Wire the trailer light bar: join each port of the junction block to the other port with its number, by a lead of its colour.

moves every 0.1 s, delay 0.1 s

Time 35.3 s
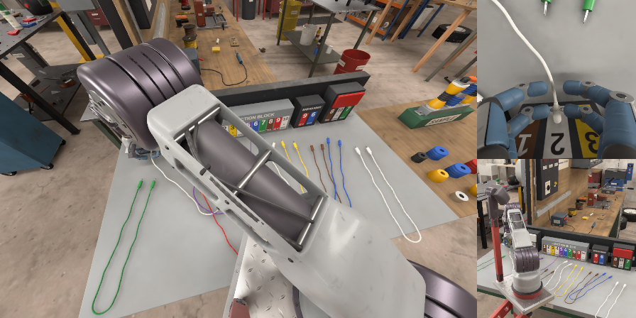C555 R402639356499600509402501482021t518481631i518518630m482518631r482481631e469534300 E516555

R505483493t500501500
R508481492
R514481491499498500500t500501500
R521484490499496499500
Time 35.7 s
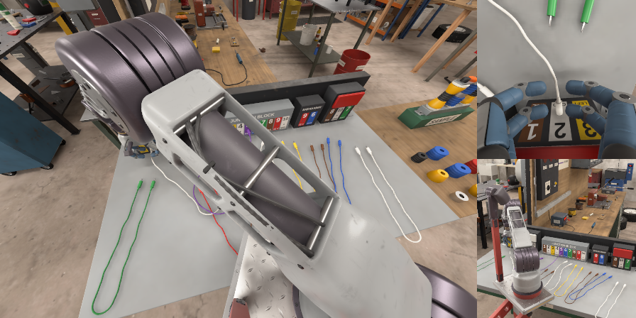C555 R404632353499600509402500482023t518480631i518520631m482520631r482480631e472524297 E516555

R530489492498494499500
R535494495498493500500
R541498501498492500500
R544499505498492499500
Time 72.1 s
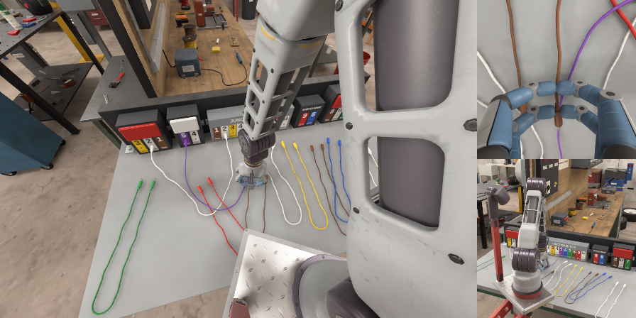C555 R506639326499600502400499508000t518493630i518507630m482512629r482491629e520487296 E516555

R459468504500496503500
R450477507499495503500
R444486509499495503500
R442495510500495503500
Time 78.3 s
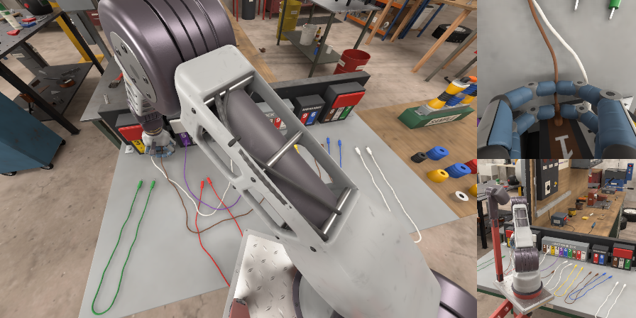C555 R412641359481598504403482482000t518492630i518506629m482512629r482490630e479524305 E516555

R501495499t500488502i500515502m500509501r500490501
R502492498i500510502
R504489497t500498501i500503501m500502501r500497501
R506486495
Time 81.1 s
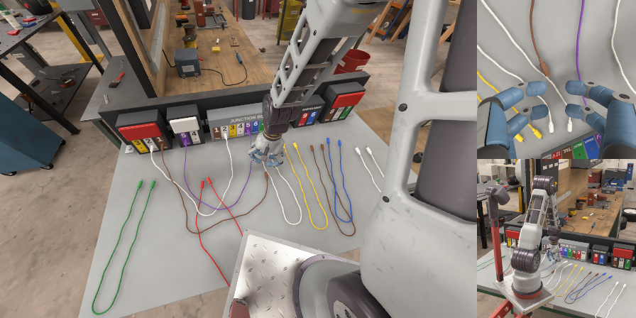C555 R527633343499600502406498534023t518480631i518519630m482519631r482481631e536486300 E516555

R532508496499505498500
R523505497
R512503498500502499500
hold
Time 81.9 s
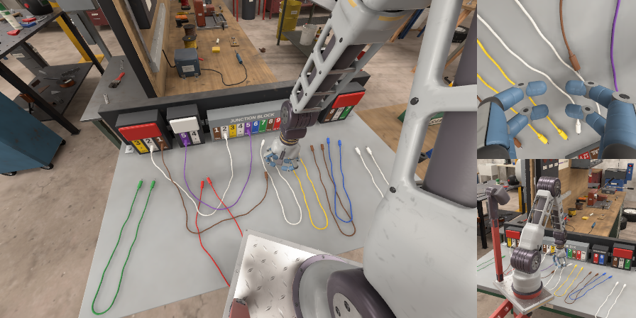C555 R536636341501600502407500537023t518480631i518519630m482519631r482481631e541487303 E516555

R485508484500484500500
R483509483500483500500
R483510482500483500500
R483511483500483500500
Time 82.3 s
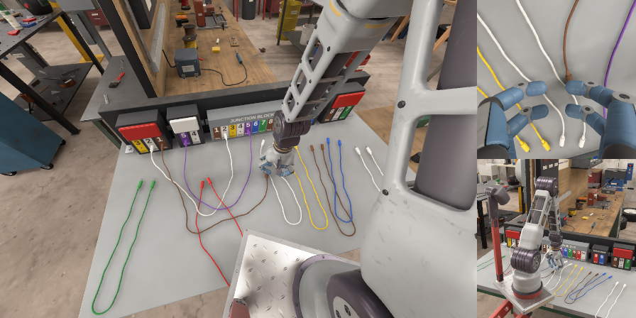C555 R530639335501600502401500515023t518480631i518519630m482519631r482481631e536488303 E516555

R487514486500484500500
R490517491500486500500
R494517495500491500500
R496515497
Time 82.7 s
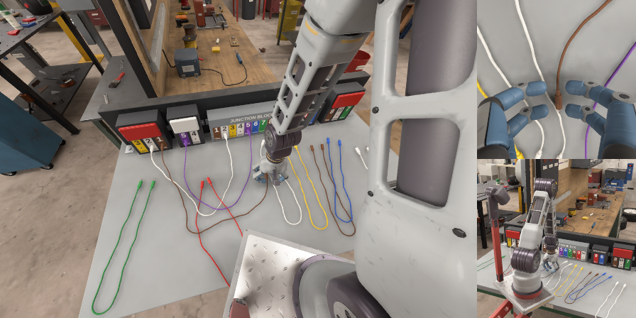C555 R526645330501600502400501497023t518480631i518519630m482519631r482481631e532491306 E516555

R498512499
R498510500
R496507500
R493505500
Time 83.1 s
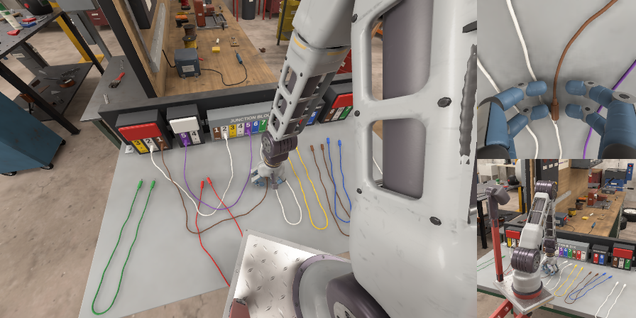C555 R524650330501600502400501495023t518480631i518519630m482519631r482481631e529495310 E516555

R494504500
R497504500
R499503500
hold
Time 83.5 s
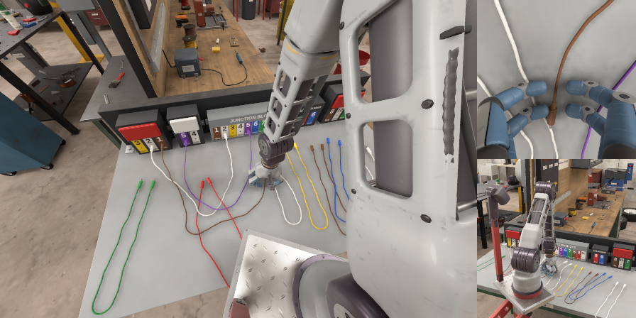C555 R523651330501600502400501495023t518480631i518519630m482519631r482481631e528496311 E516555

hold
R502501500
R503501500
R504501501
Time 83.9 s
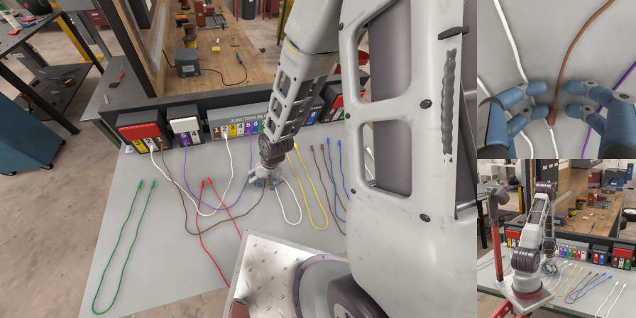C555 R523651330501600502400501495022t518481631i518519630m482519631r482481630e528497312 E516555

R503501501
hold
hold
Rt500501500i500499500m500498500r500501500
Rt500504500i500495500m500495500r500505500
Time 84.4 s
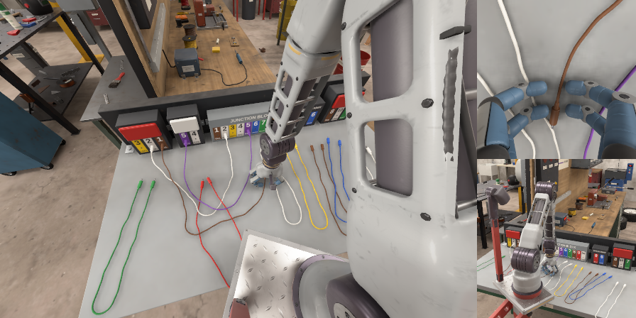C555 R524651330501600502400501495022t518481631i518519630m482519631r482481630e529497312 E516555

Rm500495500
Rt500504500i500495500m500495500r500505500
Rt500503500i500495500m500495500r500505500
Rt500503500m500495500r500505500
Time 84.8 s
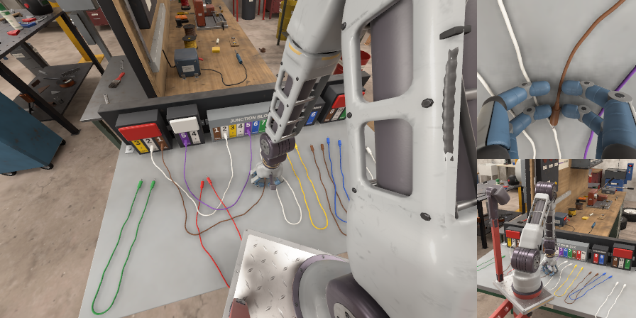C555 R524651330501600502400501495013t518485630i518514630m482514631r482485630e529497312 E516555

Rt500503500i500495500m500495500r500505500
Rt500503500i500495500m500500499r500499500
Rt500504500i500495500m500501499r500500499
Rt500504500i500495500r500500499
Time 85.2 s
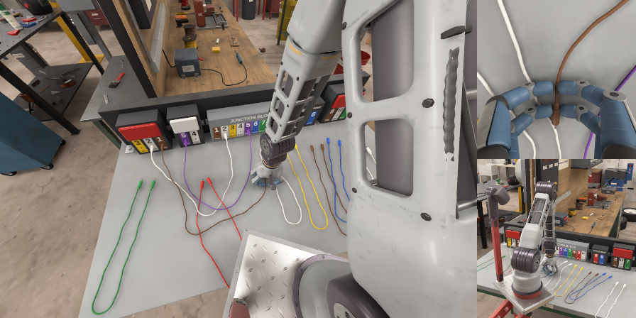C555 R524651330501600502400501495002t518490631i518508630m482512631r482486631e529497312 E516555

Rt500504500i500495500
Rt500504500i500495500
Rt500504500i500495500
Rt500503497i500494496m500495497r500505497
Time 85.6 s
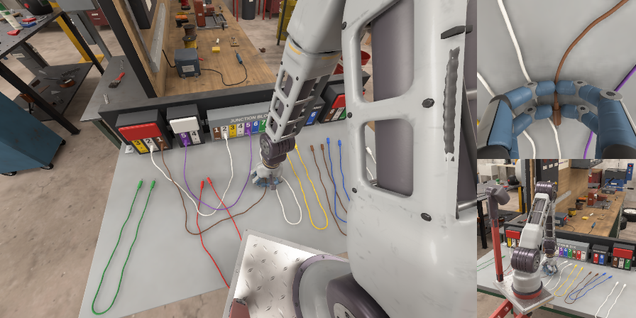C555 R524651330501600502400501495000t518492632i518507632m482513630r482486630e529496312 E516555

Rt500511492i500483488m500483490r500517490
Rt500517486i500474478m500475482r500525482
R500500500t500519486i500473477m500474481r500526481
R500495500t500518486
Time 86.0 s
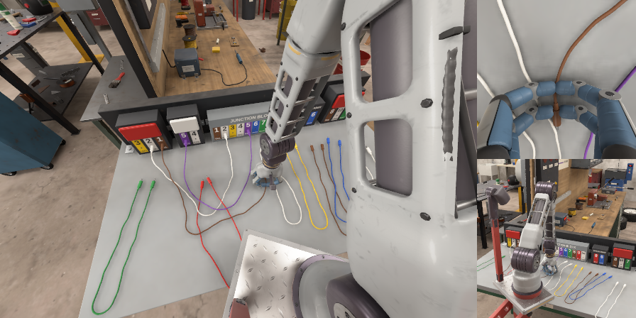C555 R524651330501600502400501495000t518493630i518505630m482510628r482489629e529497312 E516555

R498488500r500526482
R497480499i500473478
R494474500500499499500
R491469502500498497500
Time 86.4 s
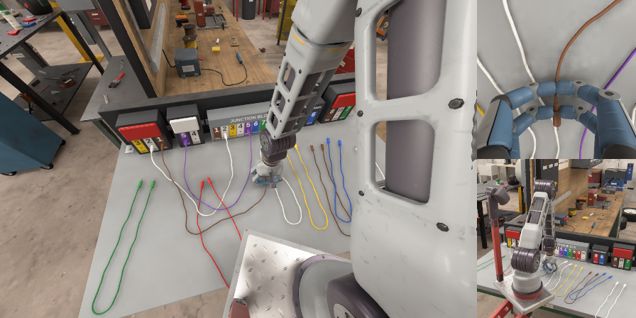C555 R523644330501600502400501495000t518494630i518505630m482510629r482489629e529491305 E516555

R485466505501498495500
R476465511501497493500
R467468517501497492500
R458478524501496492500
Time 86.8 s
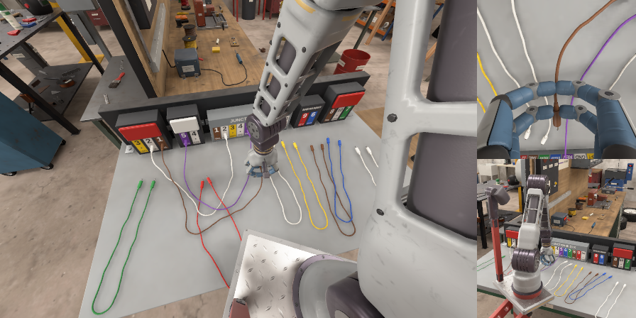C555 R516632333508600504401508492000t518494630i518505630m482510629r482489629e527485296 E516555

R453488528501496491500
R450497531501496491500
R450501531501496491500
R453509531501496492500
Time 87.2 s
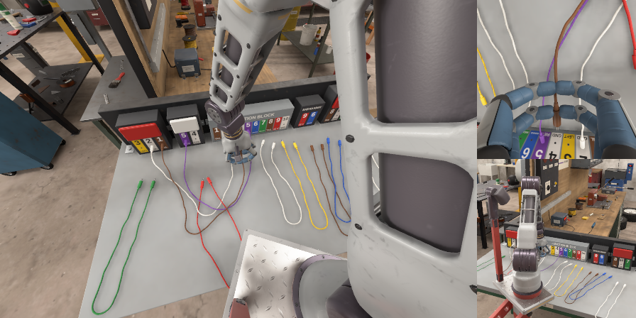C555 R495627346522597506404523486000t518494630i518505630m482510629r482489629e511490296 E516555

R456515529501496492500
R465523523501497493500
R474526516501497494500
R486526510501498496500
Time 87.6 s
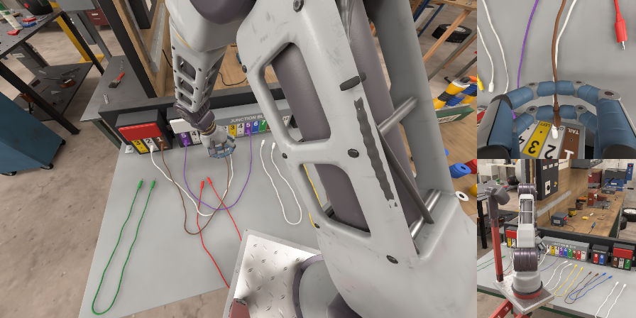C555 R481634355531595508407532483000t518494630i518505630m482510629r482489629e500500302 E516555

R492521506
R497512503
hold
hold
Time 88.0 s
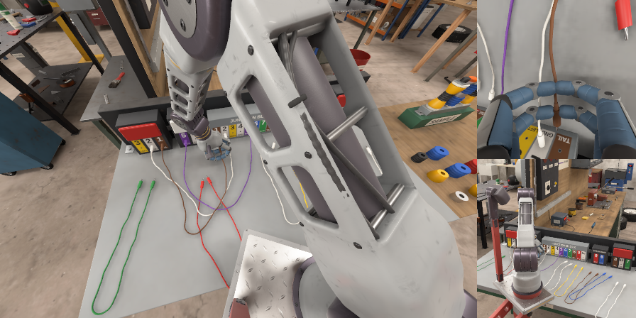C555 R478641357533594509408534482000t518494630i518505630m482510629r482489629e494509306 E516555

hold
hold
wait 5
R498501510
R496501519
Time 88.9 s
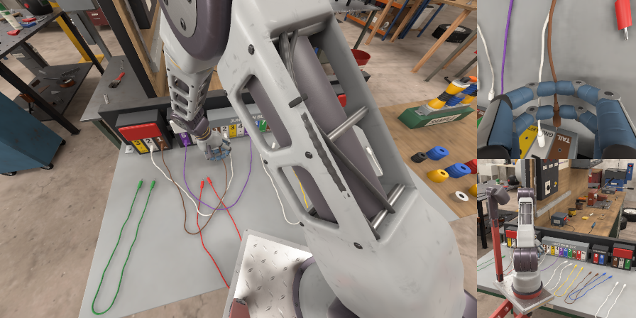C555 R478641358533594509408534481000t518494630i518505630m482510629r482489629e494509307 E516555

R495502525
R495501524500499499500
R495501521
R496500516500500500500
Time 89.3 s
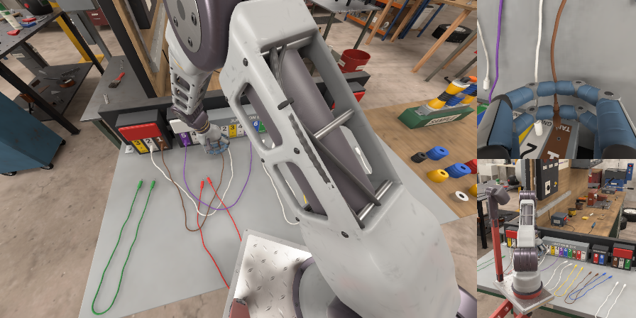C555 R476641368534594509408535481000t518494630i518505630m482510629r482489629e494514311 E516555

R498500510
R498501507
R499500505
R499500505
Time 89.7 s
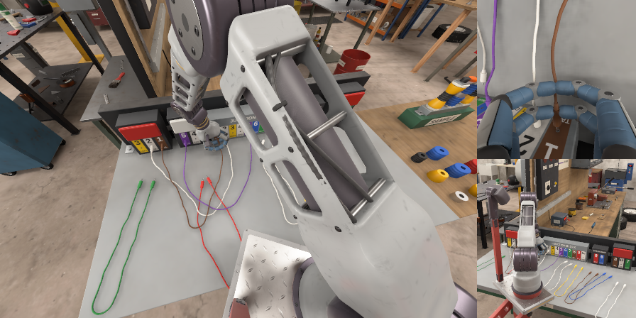C555 R475641371533594509408534481000t518494630i518505630m482510629r482489629e494516312 E516555

R499500505
R498500506
hold
hold
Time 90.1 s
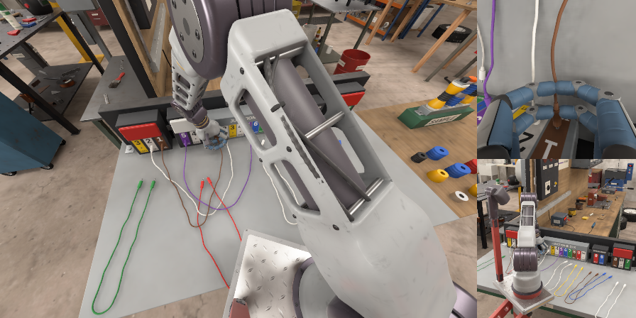C555 R474641372533594509408534481000t518494630i518505630m482510629r482489629e494517313 E516555

hold
R499499504
R499499507
R498499509
R497499510
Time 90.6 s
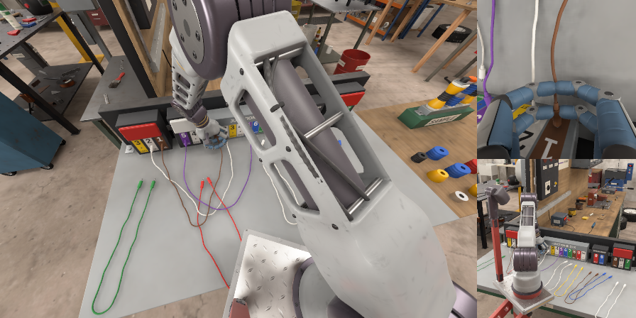C555 R474641373534594509408535481000t518494630i518505630m482510629r482489629e494518314 E516555

R497499511
R498499510
hold
R498499508
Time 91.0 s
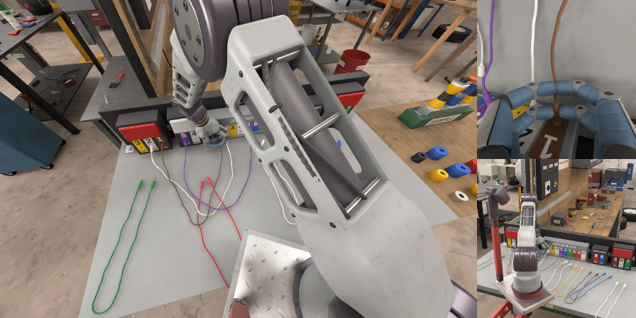C555 R474641375534594509408535481000t518494630i518505630m482510628r482489628e494519314 E516555

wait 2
R499499505
R499499502
R500499500
R500500498
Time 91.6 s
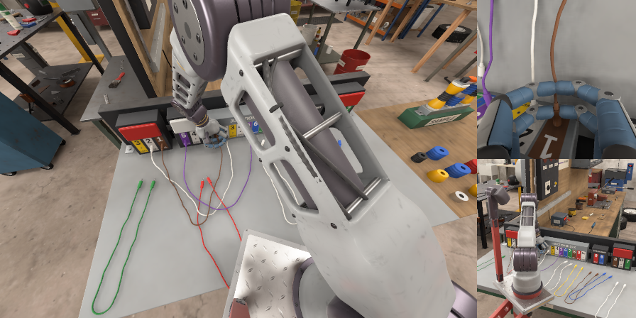C555 R474641374533594509408535481000t518494630i518505630m482510629r482489629e494518314 E516555

hold
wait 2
R500500500t500511491i500482485m500482488r500519488
R500499500t500498498i500499496m500496497r500504497
R500498500t500489500i500513500m500508501r500493501
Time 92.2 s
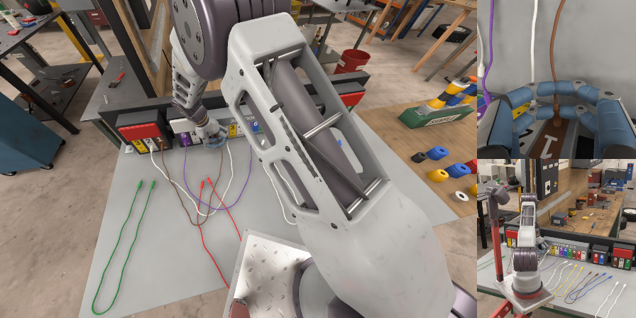C555 R474641374533594509408534481000t518493630i518505630m482510629r482489629e494518314 E516555

R499496499t500487501i500515501m500509502r500491502
R498493498t500489502i500515502m500510502r500491502
R497490496t500496501i500506501m500505501r500496501
R497488495m500501500
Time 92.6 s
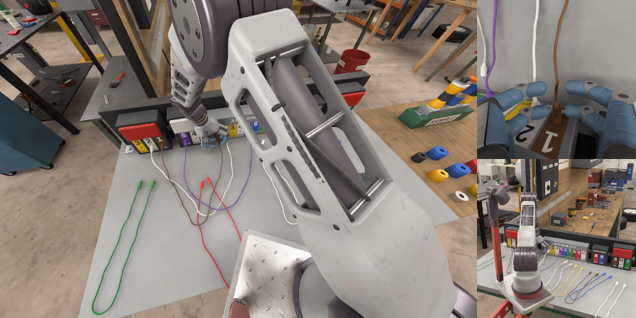C555 R473639373533594509408534481025t518479631i518520630m482520631r482480631e494516313 E516555

R499484493t500501500i500499500r500501500
R502482491
R509482488499501501500
R516484486499502503500
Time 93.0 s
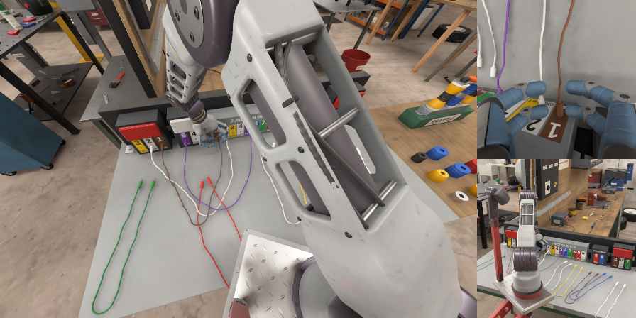C555 R474632369533594509408534481023t518480631i518520630m482520631r482481631e496510309 E516555

R525488486500503505500
R530492486500503505500
R536495490500503506500
R541496495500503506500
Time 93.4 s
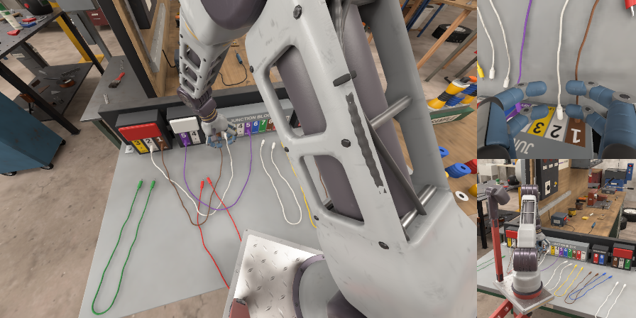C555 R486628364526596508405527485023t518480631i518520630m482520631r482481631e505500305 E516555

R546497500500504507500
R548499505499504507500
R550501512500505508500
R550504518500505508500
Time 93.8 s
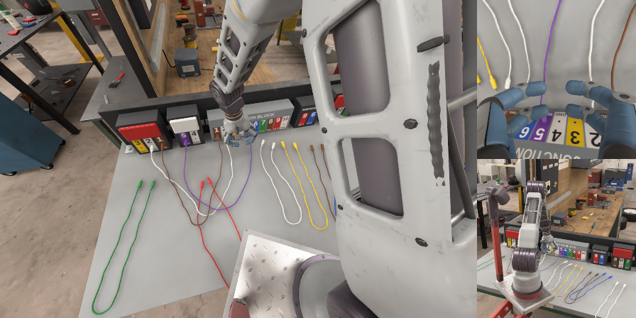C555 R505628366516598506402517490023t518480631i518520630m482520631r482481631e519495307 E516555

R548507524500505508500
R543510529500504508500
R535512529500504507500
R527512526500503506500
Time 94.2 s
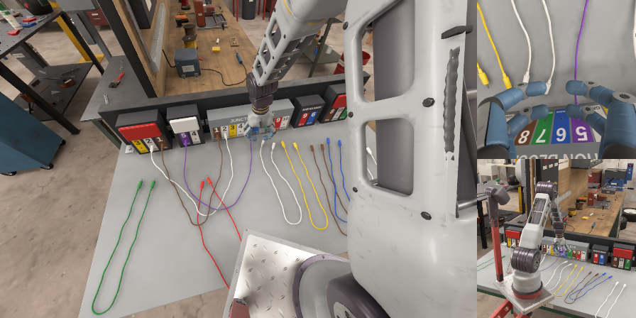C555 R522631377506600505400506497023t518480631i518520630m482520631r482481631e532498314 E516555

R519510521500503505500
R514507516501502504500
R507504510
hold
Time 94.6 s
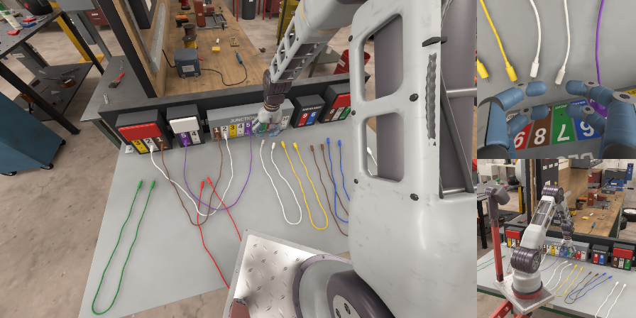C555 R528635384500600505400500499023t518480631i518520630m482520631r482481631e537502319 E516555

hold
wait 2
R498505493499501500500
R496511485
R495515480498502500500
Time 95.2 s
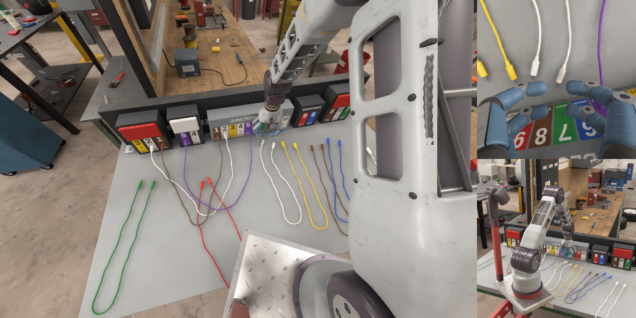C555 R527636382500600505400500500023t518480631i518520630m482520631r482481631e536502319 E516555

R495515481
R496517485498502500500
R496517489
R498517493499501500500
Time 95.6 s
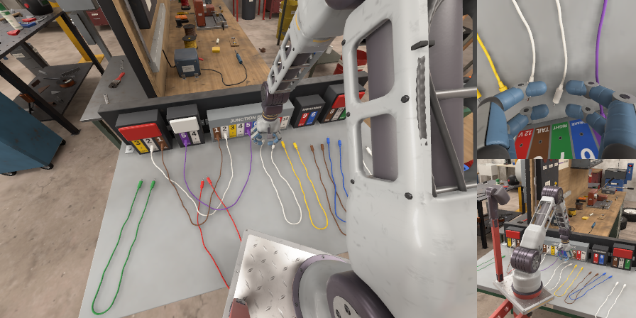C555 R526643375500600502400500502023t518480631i518520630m482520631r482481631e535504320 E516555

R499516496
R500514499
R500511500
R500509501
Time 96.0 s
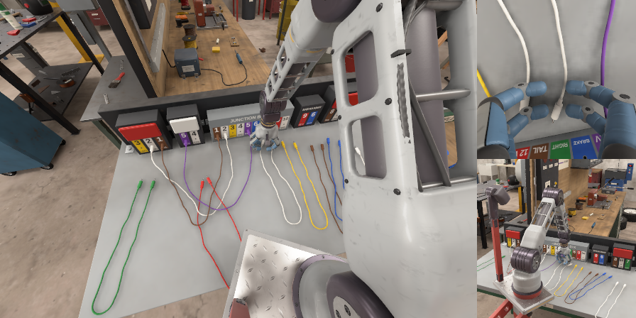C555 R525649374500600502400500503023t518480631i518520630m482520631r482481631e534508323 E516555

R500507500
R500504500
Rm500499500
hold
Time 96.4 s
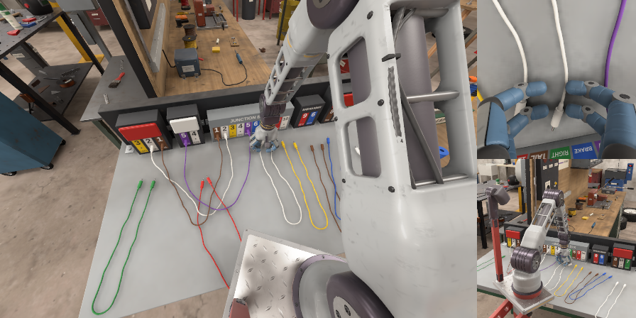C555 R525651374500600502400500503023t518480631i518519630m482520631r482481631e534509324 E516555

hold
Rt500501500i500500501
hold
hold
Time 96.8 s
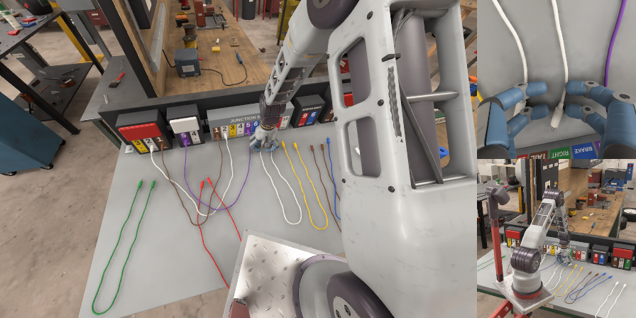C555 R525651374500600502400500503022t518481631i518519630m482519631r482481631e534509324 E516555

Rt501500500
hold
hold
Rm500499500
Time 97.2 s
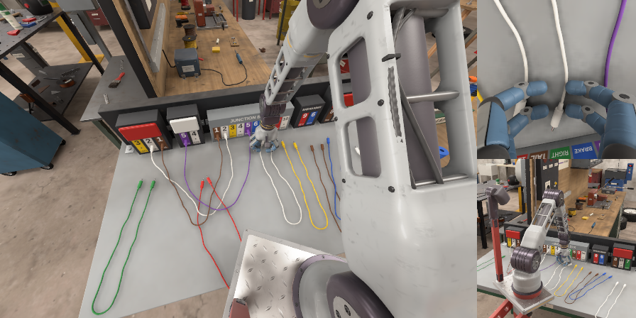C555 R525651374500600502400500503022t519481631i518519630m482519631r482481631e534509324 E516555

hold
Rt499502500i500498501m500498500r500502500
Rt499505500i500495500m500495500r500505500
Rr500505500
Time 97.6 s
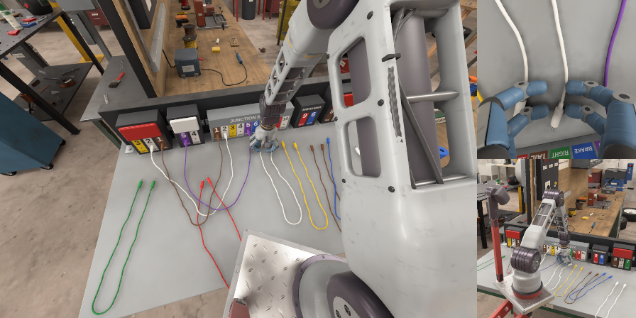C555 R525651374500600502400500503020t519482631i518519630m482519631r482482631e534509324 E516555

Rt500504500i500495500m500495500r500505500
Rt500503500i500495500m500495500r500505500
Rt500503500m500495500r500505500
Rt500503500i500495501m500495500r500505500
